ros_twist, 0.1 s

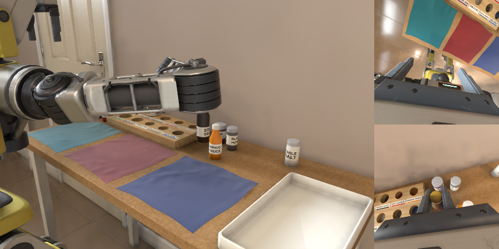R 496 -347 156, 74 -18 -64, -24 -97 0, 24. L 260 102 376, 0 0 -100, 0 -100 0, 110. Base. Camera -367 -769 426, 82 47 -33, 50 -87 0

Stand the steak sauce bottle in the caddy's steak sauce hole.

right_twist: {linear: {x: 0.042, y: 0.077, z: 0.119}, angular: {x: 0.01, y: 0.00, z: 0.10}}
right_gripper: {position: 0.000}
left_twist: {linear: {x: 0.000, y: 0.000, z: 0.000}, angular: {x: 0.00, y: 0.00, z: 0.00}}
left_gripper: {position: 0.110}
cmd_vel: {linear: {x: 0.000, y: 0.000}, angular: {z: 0.00}}
